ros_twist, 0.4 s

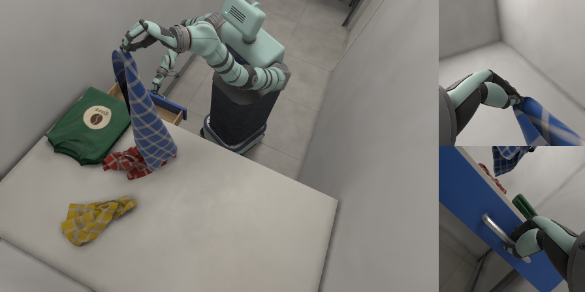R 520 -257 735, 56 25 -79, 72 33 61, 0, tips 14 34 103, 18 44 106, 7 43 104. L 746 139 1473, 92 -17 -35, -34 6 -94, 0, tips 13 -35 105, 17 -42 105, 4 -40 104. Base. Camera 910 601 1898, -36 -28 -89, -76 65 10

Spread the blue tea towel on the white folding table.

right_twist: {linear: {x: -0.088, y: -0.040, z: 0.000}, angular: {x: 0.00, y: 0.00, z: 0.00}}
right_gripper: {position: 0.000}
right_thumb: {thumb_x: 0.000, thumb_y: 0.000, thumb_z: 0.000}
right_index: {index_x: 0.000, index_y: 0.000, index_z: 0.000}
right_middle: {middle_x: 0.000, middle_y: 0.000, middle_z: 0.000}
left_twist: {linear: {x: -0.001, y: -0.001, z: 0.000}, angular: {x: 0.00, y: 0.00, z: 0.00}}
left_gripper: {position: 0.000}
left_thumb: {thumb_x: 0.000, thumb_y: 0.000, thumb_z: 0.000}
left_index: {index_x: 0.000, index_y: 0.000, index_z: 0.000}
left_middle: {middle_x: 0.000, middle_y: 0.000, middle_z: 0.000}
cmd_vel: {linear: {x: 0.000, y: 0.000}, angular: {z: 0.000}}
